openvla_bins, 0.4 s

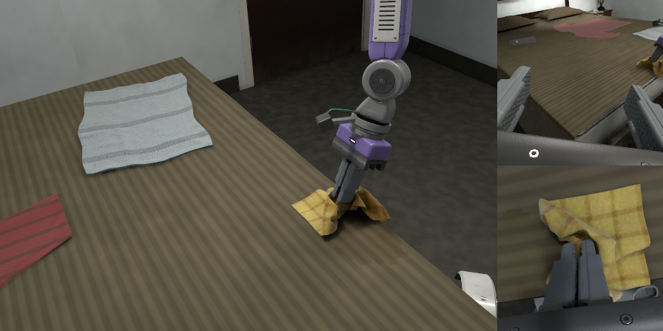R 175 52 937, -25 88 39, -46 -47 76, 6. L 632 78 403, -96 0 27, 26 -34 91, 94. Camera 637, -9 -82 -56

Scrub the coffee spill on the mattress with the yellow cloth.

65 95 128 128 142 146 20 128 128 128 128 128 128 255
